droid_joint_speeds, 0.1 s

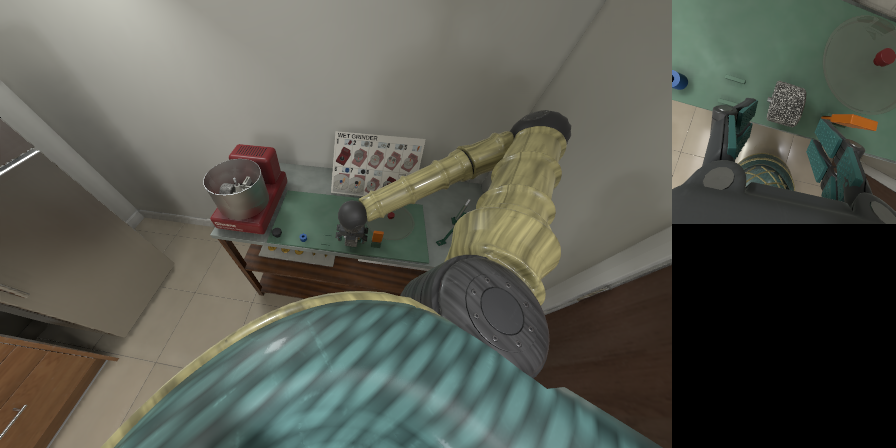R joints 103 81 43 140 44 76 118, 454 -413 125, 23 -26 -94, -74 -67 0, 76. Torso joints 797. Base. Head -39 52. Camera 108 -49 839, 47 -39 -79, -64 -77 0

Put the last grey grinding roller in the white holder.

[-0.10, -0.08, -0.05, -0.17, -0.09, -0.16, 0.07, 0.32, 0.000, 0.000, 0.000, 0.00, 0.00, 0.00]
